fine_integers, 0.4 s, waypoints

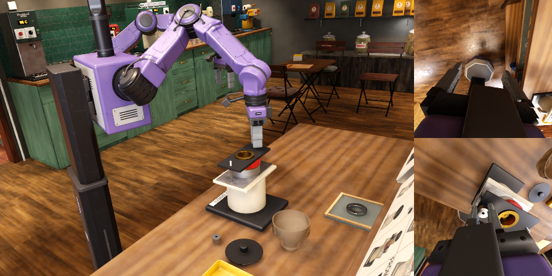R 329 -516 206, 0 0 -100, -51 -86 0, 23. L 586 35 254, 0 0 -100, 0 -100 0, 94. Base. Camera -288 -1295 633, 46 81 -38, 85 -52 -8
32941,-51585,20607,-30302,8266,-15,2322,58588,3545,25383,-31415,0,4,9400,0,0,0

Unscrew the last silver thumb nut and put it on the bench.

32958,-51600,20887,-30687,6709,2,12,58581,3541,25385,-31417,-1,-1,9400,1,2,2
